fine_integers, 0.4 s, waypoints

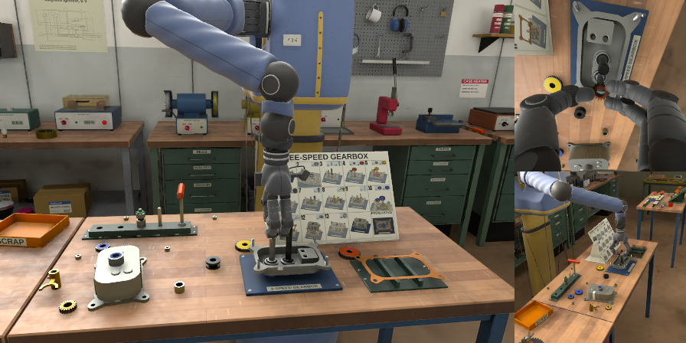R 805 -172 122, 0 0 -100, 99 15 0, 14, tips 0 -20 158, 15 17 160, -15 17 160. Base. Camera 1659 -272 552, -95 6 -31, 6 100 2
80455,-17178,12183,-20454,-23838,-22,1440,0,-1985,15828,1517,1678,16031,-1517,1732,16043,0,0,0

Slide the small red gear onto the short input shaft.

80367,-17181,11225,-20443,-23827,-26,0,0,-1328,15543,1517,1111,15762,-1517,1196,15729,-4,0,0
